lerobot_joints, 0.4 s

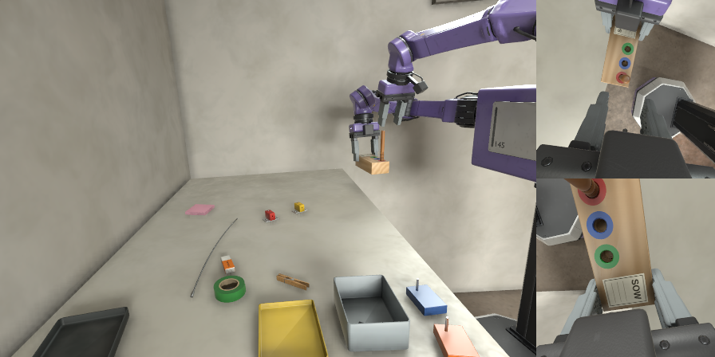R joints 95 80 97 118 -39 -114 -12, 426 -309 132, 1 17 -99, 100 -2 1, 59. L joints 137 -3 71 77 -10 -79 0, 410 -174 271, 0 -34 -94, -100 -1 0, 41. Torso joints 652. Base. Camera 902 734 378, -11 -96 -26, -99 13 -8
{"right_j1.pos": 95.0, "right_j2.pos": 80.1, "right_j3.pos": 96.6, "right_j4.pos": 118.3, "right_j5.pos": -39.0, "right_j6.pos": -114.1, "right_j7.pos": -11.8, "right_grip.pos": 63, "left_j1.pos": 137.0, "left_j2.pos": -2.8, "left_j3.pos": 71.2, "left_j4.pos": 76.9, "left_j5.pos": -9.6, "left_j6.pos": -78.8, "left_j7.pos": 0.0, "left_grip.pos": 44, "t1.pos": 652.4, "forward.pos": 0.0, "left.pos": 0.0, "turn_left.pos": 0.0}

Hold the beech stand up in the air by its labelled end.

{"right_j1.pos": 95.4, "right_j2.pos": 78.2, "right_j3.pos": 96.7, "right_j4.pos": 119.7, "right_j5.pos": -38.3, "right_j6.pos": -113.5, "right_j7.pos": -10.0, "right_grip.pos": 53, "left_j1.pos": 137.1, "left_j2.pos": -2.7, "left_j3.pos": 71.2, "left_j4.pos": 77.0, "left_j5.pos": -9.6, "left_j6.pos": -78.8, "left_j7.pos": 0.1, "left_grip.pos": 44, "t1.pos": 651.9, "forward.pos": 0.0, "left.pos": 0.0, "turn_left.pos": 0.0}
